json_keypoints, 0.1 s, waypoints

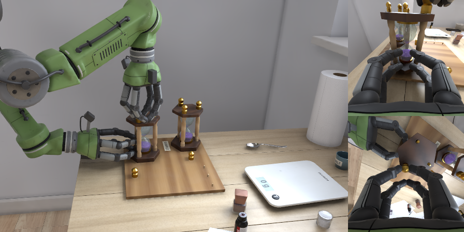R 470 45 158, 0 0 -100, 86 50 0, 11, tips 18 -15 146, 18 13 147, -18 7 146, -18 -4 146. L 437 85 49, 98 11 -16, 11 -99 1, 13, tips 18 15 146, 18 -15 146, -18 -14 147, -18 16 147. Base. Camera 414 -733 506, 16 90 -41, 99 -16 4
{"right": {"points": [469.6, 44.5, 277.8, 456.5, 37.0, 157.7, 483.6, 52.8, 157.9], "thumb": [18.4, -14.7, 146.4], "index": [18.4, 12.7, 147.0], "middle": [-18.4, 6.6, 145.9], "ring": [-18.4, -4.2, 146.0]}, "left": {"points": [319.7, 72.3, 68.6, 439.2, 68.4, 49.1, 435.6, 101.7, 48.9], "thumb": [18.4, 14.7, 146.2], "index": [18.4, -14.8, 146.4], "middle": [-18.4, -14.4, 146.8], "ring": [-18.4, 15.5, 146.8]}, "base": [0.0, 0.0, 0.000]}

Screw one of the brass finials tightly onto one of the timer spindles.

{"right": {"points": [466.3, 43.5, 277.4, 457.0, 41.5, 157.4, 476.5, 46.0, 157.5], "thumb": [18.5, -4.9, 141.3], "index": [18.4, -2.3, 141.0], "middle": [-18.4, -6.4, 139.9], "ring": [-18.4, 8.8, 140.0]}, "left": {"points": [317.8, 75.5, 61.4, 436.9, 71.7, 39.5, 433.1, 105.4, 39.3], "index": [18.4, -15.4, 147.1], "middle": [-18.4, -17.1, 147.2], "ring": [-18.4, 15.2, 147.1]}}
